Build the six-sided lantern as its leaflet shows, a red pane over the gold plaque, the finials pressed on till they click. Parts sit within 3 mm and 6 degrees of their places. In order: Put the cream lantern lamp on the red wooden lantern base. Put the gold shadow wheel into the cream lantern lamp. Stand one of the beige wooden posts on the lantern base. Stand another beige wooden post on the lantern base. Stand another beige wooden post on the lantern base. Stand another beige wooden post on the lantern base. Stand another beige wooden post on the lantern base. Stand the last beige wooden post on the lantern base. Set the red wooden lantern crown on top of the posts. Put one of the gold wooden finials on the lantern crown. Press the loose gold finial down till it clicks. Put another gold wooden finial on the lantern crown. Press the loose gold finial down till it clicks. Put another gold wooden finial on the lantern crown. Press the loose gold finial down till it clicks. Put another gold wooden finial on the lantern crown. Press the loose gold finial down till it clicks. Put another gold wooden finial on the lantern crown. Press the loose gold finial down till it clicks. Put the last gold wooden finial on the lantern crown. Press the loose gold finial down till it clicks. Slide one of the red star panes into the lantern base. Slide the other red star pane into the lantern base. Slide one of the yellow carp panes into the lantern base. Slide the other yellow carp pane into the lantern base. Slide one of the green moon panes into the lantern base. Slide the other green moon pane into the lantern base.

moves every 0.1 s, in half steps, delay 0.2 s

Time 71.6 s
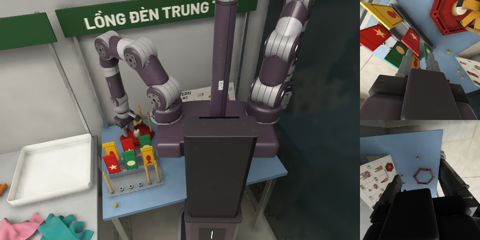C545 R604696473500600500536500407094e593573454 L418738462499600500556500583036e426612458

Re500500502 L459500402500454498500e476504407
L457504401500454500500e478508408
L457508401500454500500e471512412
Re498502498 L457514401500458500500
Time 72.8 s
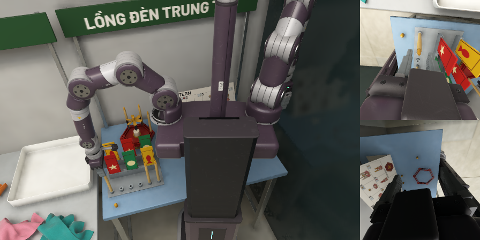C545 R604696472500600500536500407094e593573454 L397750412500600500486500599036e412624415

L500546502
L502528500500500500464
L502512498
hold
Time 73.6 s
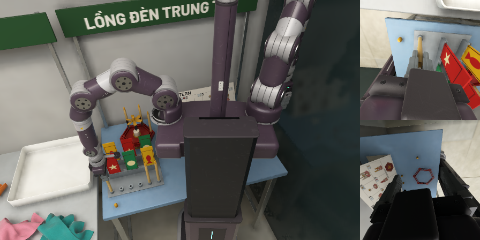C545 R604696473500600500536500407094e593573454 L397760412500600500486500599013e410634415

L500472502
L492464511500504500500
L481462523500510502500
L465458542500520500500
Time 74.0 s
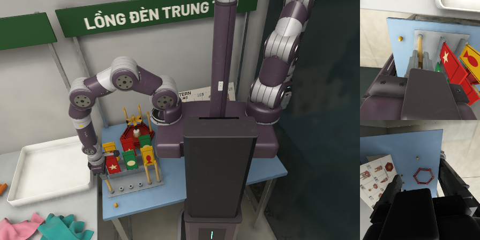C545 R604696472500600500536500407094e593573454 L395755413500600500487500599013e411630416

L447454560502528500500
L438456573502532500500
L441460580500532500500
L453468586500534500500
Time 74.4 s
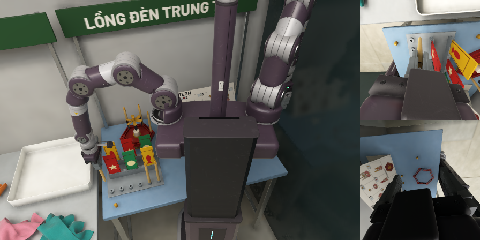C545 R604696473500600500536500407094e593573454 L387747423500600500503500600013e410625423

L466476595502536500500
L483486603502536500500
L499496604502538500500
L511506604502538500500
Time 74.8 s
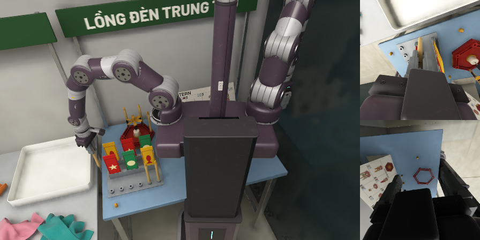C545 R604696473500600500536500407094e593573454 L377741445500600499532501595013e410622440

L522512603502536498500
L528516602502536498500
L532518601502536500500
L535518599502536500500
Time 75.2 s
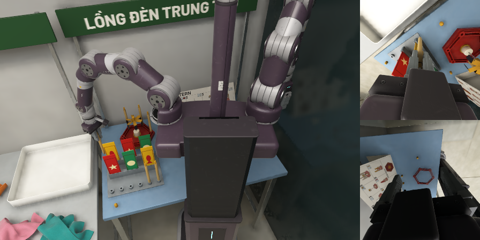C545 R604696473500600500536500407094e593573454 L381744468500600499556500583013e413626455

L535518597502536500500
L537518598502536500500
L538518594502534500500
L536516583502528500500
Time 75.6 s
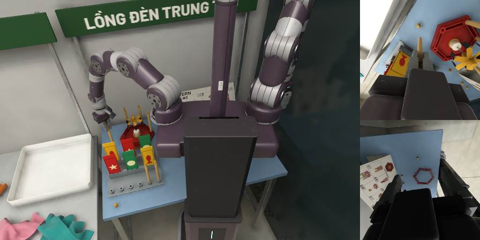C545 R604696473500600500536500407094e593573454 L388748490500600499577501564013e419632469

L531512568502524498500
L523508546502518498500
L513504527502510500500
L508500512502504500500
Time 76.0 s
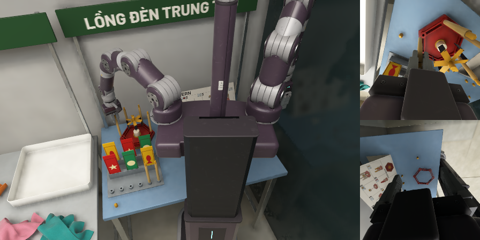C545 R604696473500600500536500407094e593573454 L394751505500600499587500549013e424637478

hold
hold
hold
L501500496
L499504496
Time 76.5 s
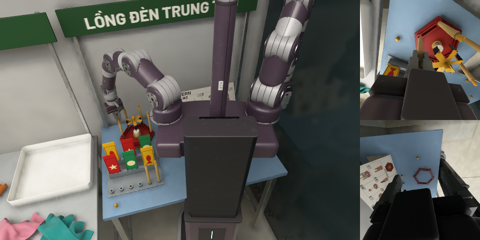C545 R604696473500600500536500407094e593573454 L395751507500600500588500548013e425637479

L499506494
L499506494
L499506494
L499506494
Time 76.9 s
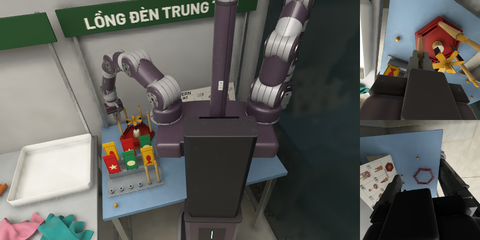C545 R604696473500600500536500407094e593573454 L395752507500600500588500548013e425639478

L501506496
L500506498
L502508498
L500508498
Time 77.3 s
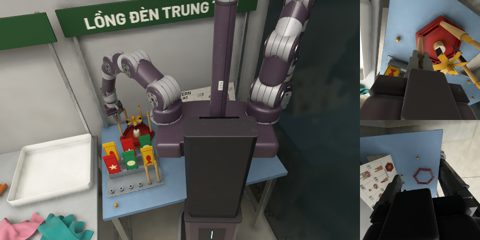C545 R604696473500600500536500407094e593573454 L395754506500600500588500548013e424640478

L500508498
L500506498
L502506498
L502508498
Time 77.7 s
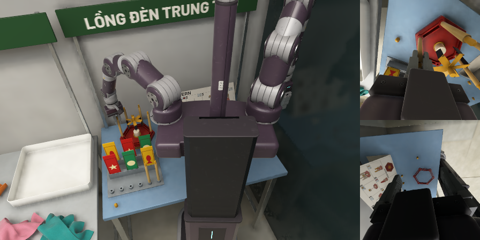C545 R604696473500600500536500407094e593573454 L395756506500600500588500548013e424642478

L500498498
hold
L500498498
hold
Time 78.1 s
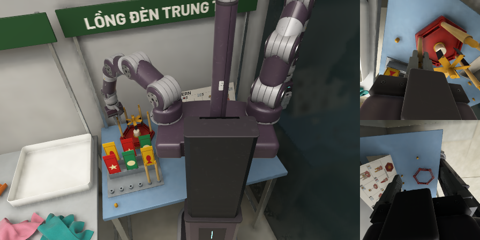C545 R604697473500600500536500407094e593573454 L395757506500600500588500548013e424643478

hold
hold
L502498498500500500519
hold
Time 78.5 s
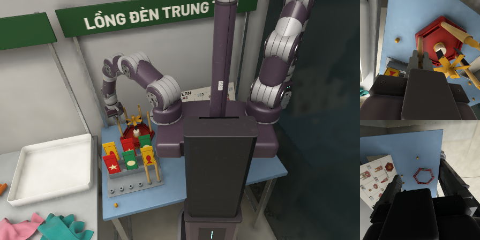C545 R604696473500600500536500407094e593573454 L395757506500600500588500548013e424643478

L500498498
hold
hold
hold
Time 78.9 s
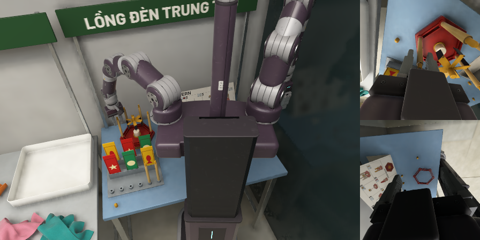C545 R604696473500600500536500407094e593573454 L394757506500600500588500548032e424643478

hold
hold
hold
L502480498
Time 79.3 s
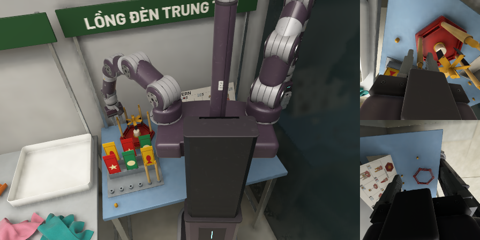C545 R604696473500600500536500407094e593573454 L394757506500600500588500548032e424643478

L503462496
L501444496
L503434496
L508444489500498500500
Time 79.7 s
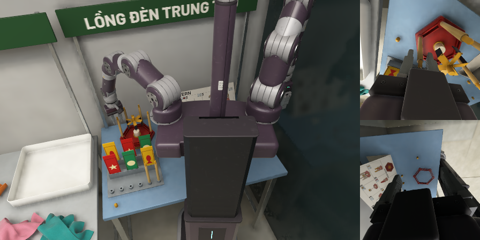C545 R604696473500600500536500407094e593573454 L395752506500600500588500548032e425636478

L517462479500496500504
L532478454500494500500
L549488431500490500500
L561494415500486500500
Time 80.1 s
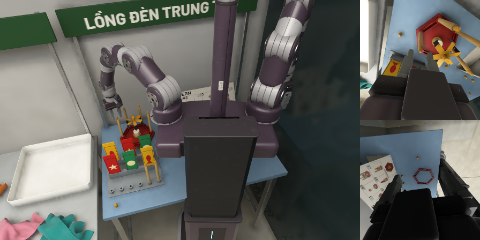C545 R604696473500600500536500407094e593573454 L396742504500600500587500549032e426628476

L566496410498484498500
L566498408498482498500
L564498407498480500500
L564498407498478500500
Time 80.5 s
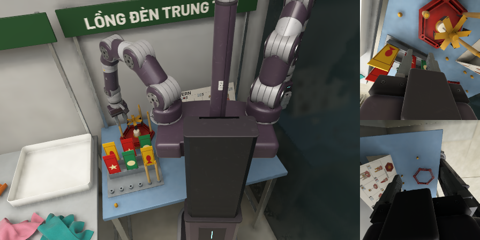C545 R604696473500600500536500407094e593573454 L410741485500600501581500558036e428617468

L564500407498478500500
L564498407500476500500
L561496411500474500500
L555496422498472500500
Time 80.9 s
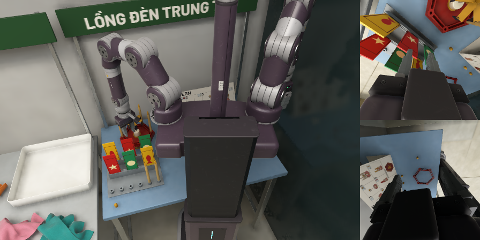C545 R604696473500600500536500407094e593573454 L422741467500600500572500569036e429614462

L546498434498476500500
L532498454498482500500
L520498472498488500500
L511500488500494500500
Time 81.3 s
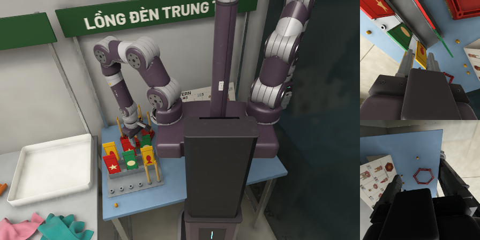C545 R604696473500600500536500407094e593573454 L434740449499600501556500583036e428614452

hold
hold
hold
hold
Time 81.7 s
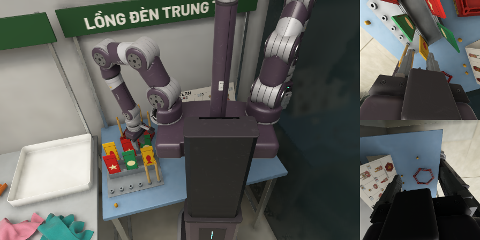C545 R604696473500600500536500407094e593573454 L436740447499600501552500585036e427614451

L500498498 B499499500
B494493500
L500498498 B484482500
L505496495500500500500 B475471500
B469464500
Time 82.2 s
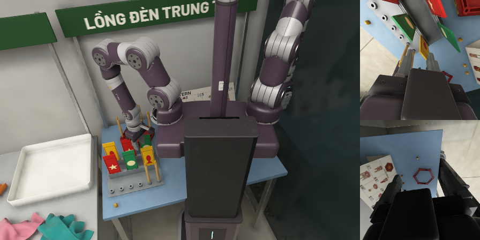C545 R605696472500600500536500407094e594573453 L437741446500600500552500585036e429614450

B467463500
B471467500
B480477500
B491489501
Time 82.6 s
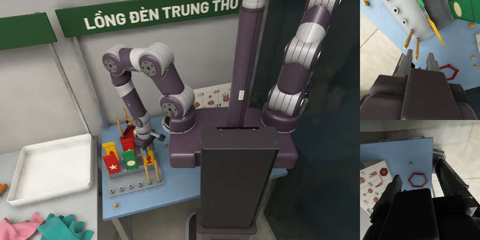C545 R622697456499600501536501407094e611573437 L454740430499600500552500585036e446614434

hold
hold
hold
hold
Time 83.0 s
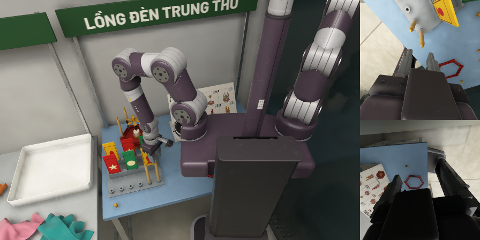C545 R626696453500600501536501407094e614573435 L458740427500600500552500585036e448614432

hold
hold
hold
hold
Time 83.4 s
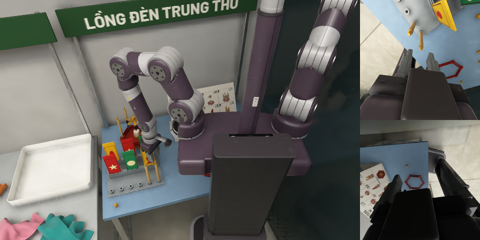C545 R625696453500600500536500407094e614573435 L457740427500600500552500585036e448614431

L497514505
L496530507
L499546506
L499556506500500500500
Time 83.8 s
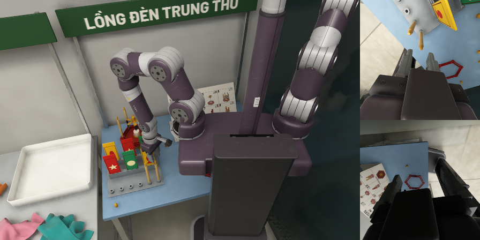C545 R625696454500600500536500407094e614573435 L457742428500600500552500585036e447617433

L499560504
L500558500
L500542498
L500526498
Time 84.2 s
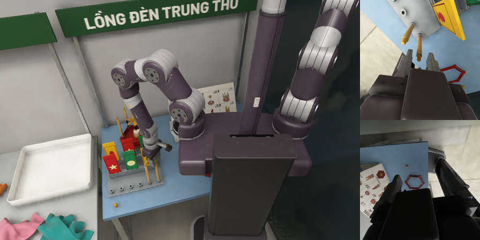C545 R625696454500600500536500407094e614573435 L456755429500600500552500585036e445631435

hold
L502502498
hold
L500498500500500500464
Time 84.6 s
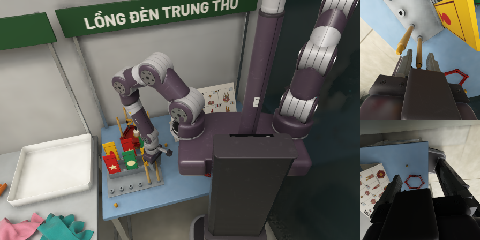C545 R625696454500600500536500407094e614573435 L456761429500600500552500585036e444635435

L500498500
hold
hold
hold
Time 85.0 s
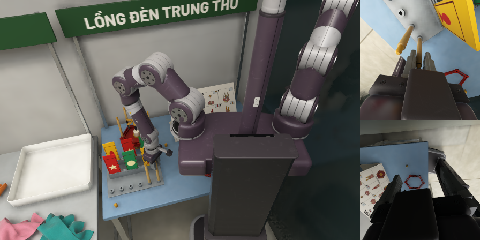C545 R625696454500600500536500407094e614573435 L456761429500600500552500585013e444635435

hold
L500486498
L502472500500502500500
L504466511500508500500
L508468528500516500500
